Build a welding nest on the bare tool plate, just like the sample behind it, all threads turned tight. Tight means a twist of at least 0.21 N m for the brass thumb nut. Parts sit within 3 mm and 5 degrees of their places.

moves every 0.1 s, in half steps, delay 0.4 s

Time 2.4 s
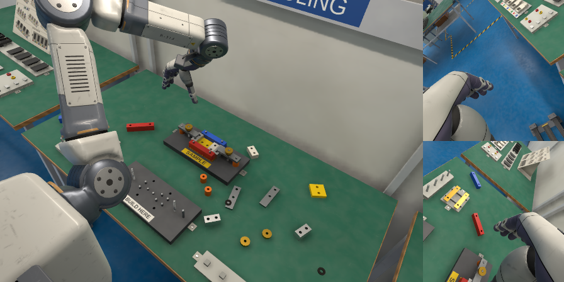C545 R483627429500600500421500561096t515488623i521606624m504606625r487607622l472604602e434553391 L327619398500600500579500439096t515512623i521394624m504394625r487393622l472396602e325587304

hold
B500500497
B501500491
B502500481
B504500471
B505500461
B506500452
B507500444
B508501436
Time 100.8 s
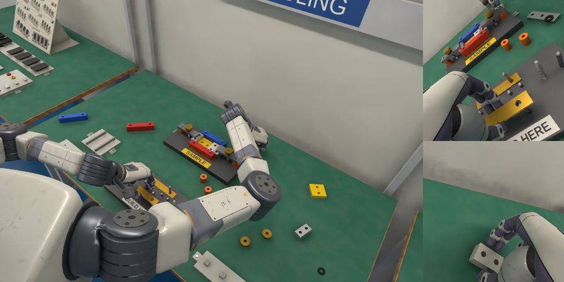C545 R550701444499600500595501532037t515521624i524573625m506573625r490540566l478539559e536648352 L456689382503600501435503424017t515469624i524436625m507436625r490457555l478458551e362651397

hold
hold
L499500498500508500500
L498500497500512500500
L496500498500510500500
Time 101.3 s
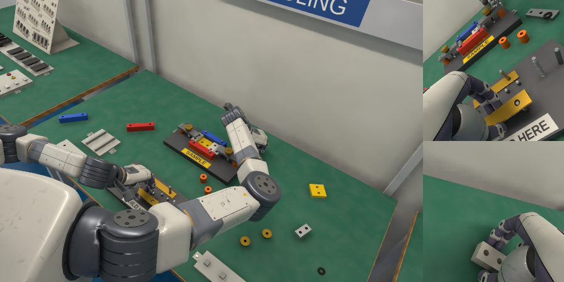C545 R550703444499600500595500531037t515521624i524573625m506573625r490540566l478539559e536648352 L456692382503600501435503424017t515469624i524436625m507436625r490457555l478458551e362653396

L497500499500502500500
L501500502500492500500e507496503
L504500502500484500500
L505498504500484500500
L504500502500486500500
hold
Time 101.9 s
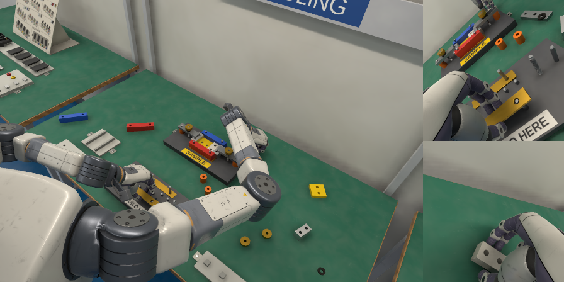C545 R550703444499600500595501531037t515521624i524573625m506573625r490540566l478539559e536648352 L456692382503600501432503427017t515469624i524436625m507437625r490457555l478458551e361652396

L503500498500500500500
L501498497500510500500t502489497
L499498496500514500500
hold
L499500498500502500500
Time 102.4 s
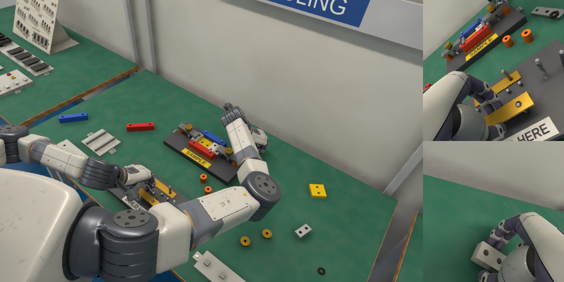C545 R550703444499600500595500531037t515521624i524573625m506573625r490540566l478539559e536648352 L457692382503600501440503420017t514469624i524437625m507437625r490457555l478458551e363653396

hold
L500500500
hold
hold
L500516500
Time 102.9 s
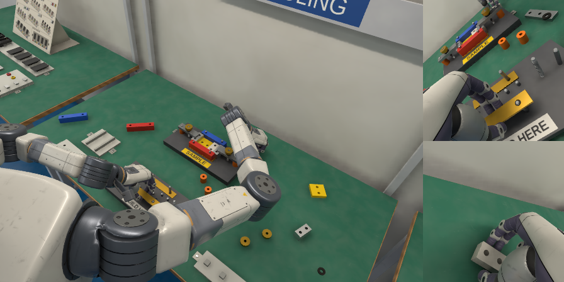C545 R550703444499600500595501531037t515521624i524573625m506573625r490540566l478539559e536648352 L457692382503600501435503424018t515469625i524436625m507437625r490457555l478458551e362652396

L500530500
L499538498
L499532498
L499520498
hold
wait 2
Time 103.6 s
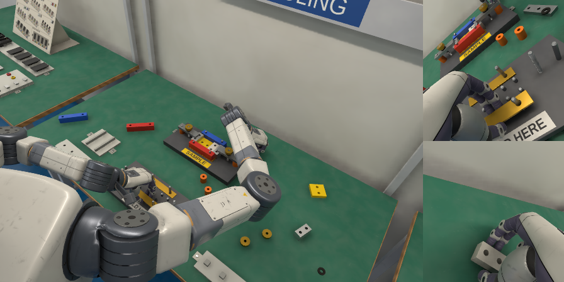C545 R550703444499600500595501531037t515521624i524573625m506573625r490540566l478539559e536648352 L456697382503600501435503424018t515469625i524436625m507437625r490457555l478458551e361655395

R501502502499500498500t500505500i500495500m500495500 Lt501495499i500503499m500503499
R501502502 L500502500t500499500i500500501m500501500
R501502502t500505500i500495500m500495500 Lt500502500i500498500m500498500
Rt500504500i500495500m500495500 L500496500t500505500i500496500m500496500
Rt500504500i500495500m500495500 L497476499t500505500i500496499m500496499
Rt500502500i500499500m500499500 L496452505t500505500r500500501e502472513
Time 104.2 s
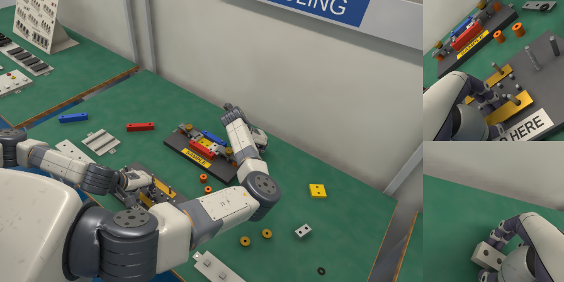C545 R550703444500600500595500531032t515523624i524570625m506571625r490540566l478539559e536648352 L456698382503600501435503424018t515469624i524436625m507436625r490457555l478458551e361656394

Rt501509498i499497499m500497499r500500498l501501499 L485430520i500499500m500499500r500503503l500501501e487456521
R500498500t501516495i499494498m499495497r500500497l501500497 L469424540r500502506l501502505e466448521
R500478500t501517495i499492498m499493497r500500497l501500497 L452432564r500501504l501503505
R500450500t501517495i499490497m500491497r500500497l501500497 L439452581499500503500r500500507l501502506
R498420501m500491497r500500497 L430470589r500499504
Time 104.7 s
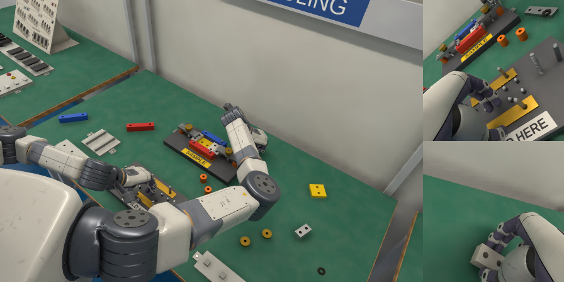C545 R550703444500600500595500531026t515526625i524566626m507567626r490540566l478539559e535648353 L456693383503600501435503424028t515475624i524431625m507431625r490458556l478458551e361654395

R496404498500496500500r500500497l500500498 L428480593r500499503l500500503
R474406484500480500500r500500497l500500498 L429486592r500500502
R452422465500464500500e541470457 L427486596499500503500l500500501
R428456448500452500500r500501497l500501498 L429486592
R414482438498444501500 L429486592e436472481
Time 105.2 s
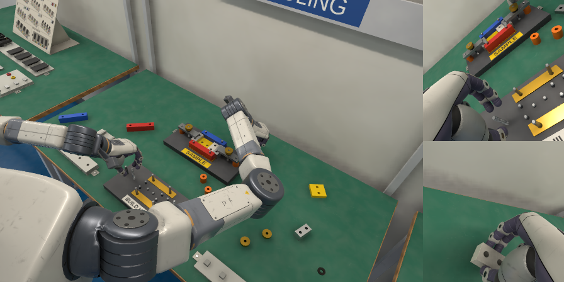C545 R550692444500600500595500531023t515528624i524566625m507566625r490540561l479539555e537645353 L443680400502600501435502424029t515475624i524431626m507431625r490459564l479461558e346643398

R403500433498436501500 L431490591e446474481
R403500433498430501500r500501499l500501499 L431492591
R406502433498428501500 L443502576
R411502437498428501500 L456510557
R412502439498428501500r499501499l500501499 L475512531
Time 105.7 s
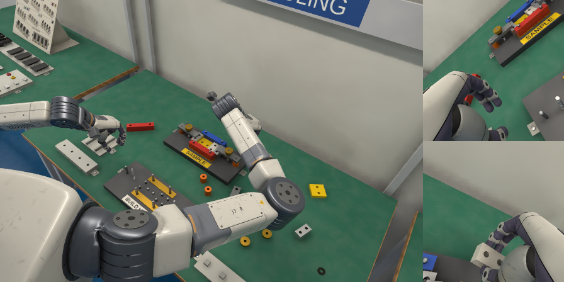C545 R533679432501600500574499567023t515528624i524566625m506566625r490541558l479540552e547640339 L423676425501600500435501424029t515475624i524431626m507431625r490460566l478461559e325635393

R416500441499430503500 L491506511
R416500441499428503500
R416500441499428503500
R413500441498428501500
R409502438498428501500
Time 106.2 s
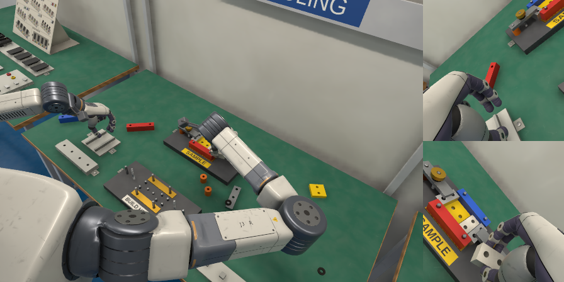C545 R513679418501600500529500596023t515528624i524566625m506566625r490542557l478542551e553637327 L414677438501600500435501424029t515475624i524431626m507431625r490460566l478461559e319634391

R407502435498428501500
R406500433499430503500
R404500435499436503500e496502515
R404506435498440501500
R416528444498448501500
